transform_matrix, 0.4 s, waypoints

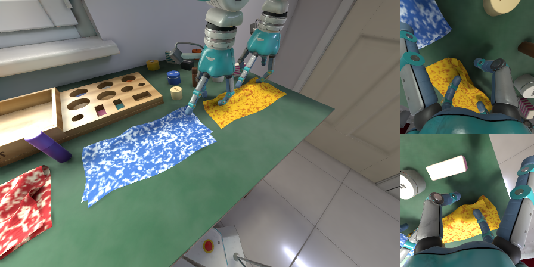R 557 -235 803, 7 5 -100, -72 -68 -9, 38, tips 0 -25 123, 97 0 108, 0 26 123, -96 0 109. L 466 -90 797, 5 2 -100, 74 67 5, 38, tips 0 25 123, 96 0 108, 0 -26 123, -96 0 108. Base. Head -8 48. Camera 155 -11 1003, 66 -9 -74, -14 -99 0
right matrix: 0.687 -0.724 0.071 0.557 -0.727 -0.685 0.051 -0.235 0.012 -0.086 -0.996 0.803; gripper: 0.038; thumb: 0.000 -0.025 0.123; index: 0.097 0.000 0.108; middle: 0.000 0.026 0.123; ring: -0.096 0.000 0.109
left matrix: -0.675 0.736 0.047 0.466 0.737 0.675 0.024 -0.090 -0.014 0.051 -0.999 0.797; gripper: 0.038; thumb: 0.000 0.025 0.123; index: 0.096 0.000 0.108; middle: 0.000 -0.026 0.123; ring: -0.096 0.000 0.108
base: 0.000 0.000 0.000
head: -0.141 0.836

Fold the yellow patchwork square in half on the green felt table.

right matrix: 0.687 -0.724 0.070 0.558 -0.727 -0.685 0.051 -0.235 0.012 -0.086 -0.996 0.798; thumb: 0.000 -0.026 0.123
left matrix: -0.675 0.736 0.047 0.466 0.737 0.675 0.024 -0.089 -0.014 0.051 -0.999 0.792; index: 0.097 0.000 0.109; ring: -0.096 0.000 0.109
